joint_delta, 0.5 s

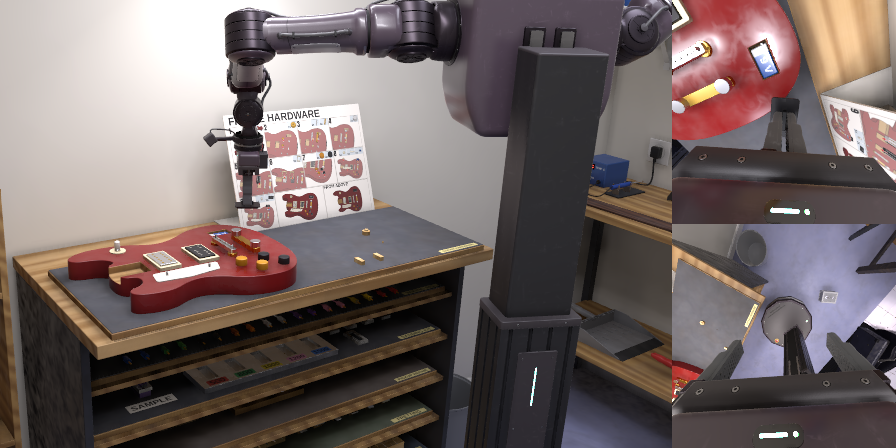R joints 157 53 -120 141 -77 44 -157, 305 -190 439, 0 1 -100, -51 -86 0, 110. L joints 64 82 -89 90 -66 -4 4, 392 492 127, 1 0 -100, 100 -6 1, 5. Torso joints 915. Base. Camera -1466 696 714, 92 -21 -32, -20 -98 5

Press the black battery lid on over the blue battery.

R499500499499500499498500 L447525494419557543667495
